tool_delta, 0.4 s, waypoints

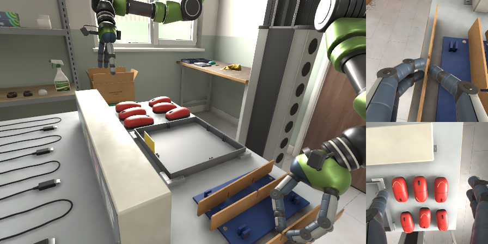R -278 130 755, -9 99 -6, -54 0 84, 126, tips 0 -75 146, 12 74 147, -12 74 147. L 198 301 232, -52 72 -46, -59 10 80, 4, tips 0 11 146, 12 -10 147, -12 -10 147. Camera 333, 2 41 91, 100 -4 0

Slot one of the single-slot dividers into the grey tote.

R500500500 L498500502500500500496t500488494i500510496m500510497
